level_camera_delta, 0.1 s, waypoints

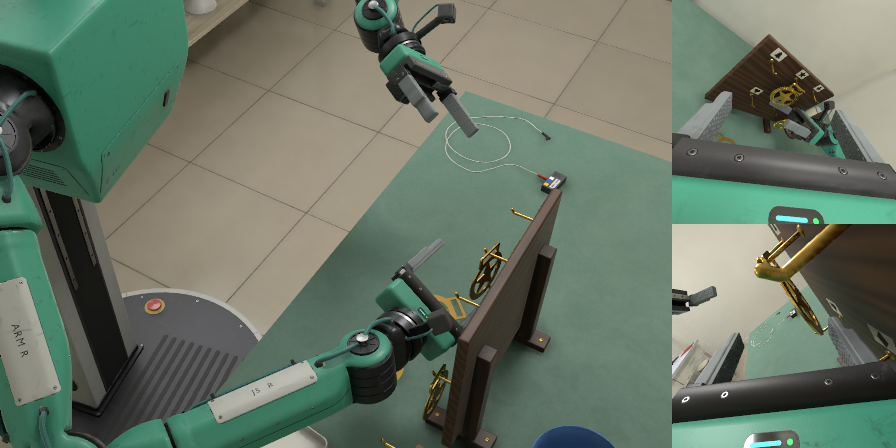R 167 892 765, 64 6 77, 66 46 -59, 94. L 161 773 958, 46 23 -86, -59 -64 -49, 110. Camera 1064, 0 72 70, 100 0 0

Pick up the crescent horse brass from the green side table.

R484498480500501499500 L500500500500501500500
